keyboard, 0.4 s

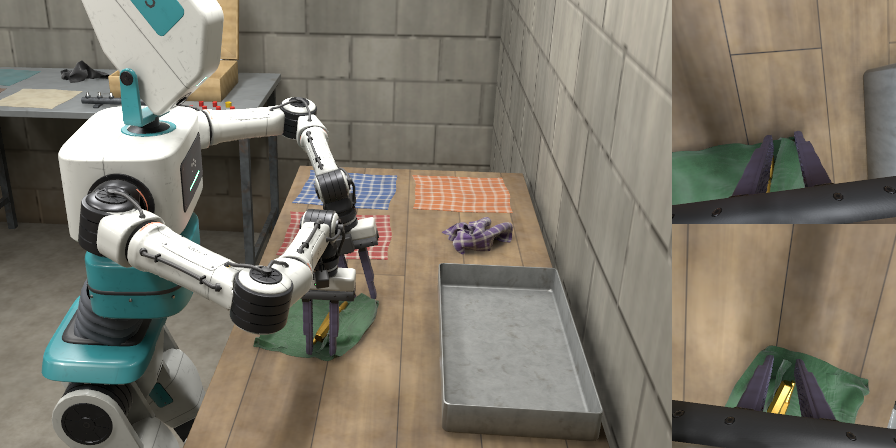R -29 861 1332, 0 100 0, -99 0 10, 34. L 58 856 1534, 26 97 -3, 96 -26 -10, 34. Base. Camera 876, 0 41 91, 100 0 0

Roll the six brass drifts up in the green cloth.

R> d2 s1 x12 L> d3 s1 x15
